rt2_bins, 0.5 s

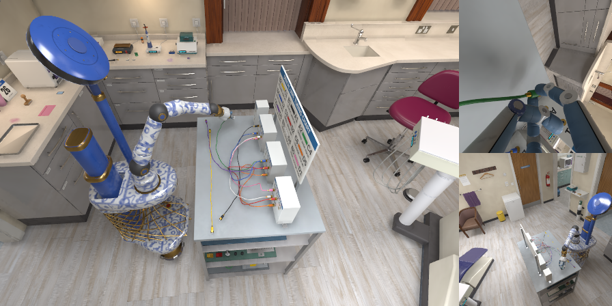R 602 404 972, 49 54 -69, 69 25 68, 18, tips 0 28 103, 11 2 146, -11 1 146. Base. Camera 496 -793 1968, 6 65 -75, 100 -7 2

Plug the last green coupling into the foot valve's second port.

0 176 118 129 151 141 63 250 128 128 128 128 128 128 128 128 128 128 128 128
